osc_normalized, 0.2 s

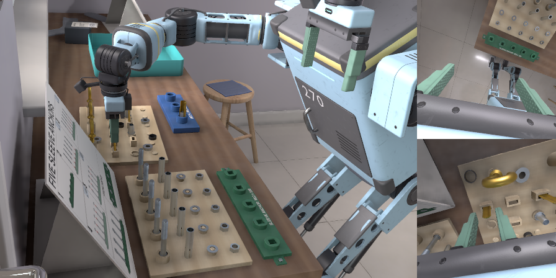R 627 -204 78, -1 0 -100, -19 -98 0, 32. L 368 278 419, 0 0 -100, 0 -100 0, 110. Base. Camera 907 907 689, -40 -79 -47, -91 41 9

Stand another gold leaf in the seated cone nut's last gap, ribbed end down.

[0.000, 0.001, -0.006, 0.000, 0.000, 0.000, 0.99, 0.000, 0.000, 0.000, 0.000, 0.000, 0.000, -1.00, 0.000, 0.000, 0.000]
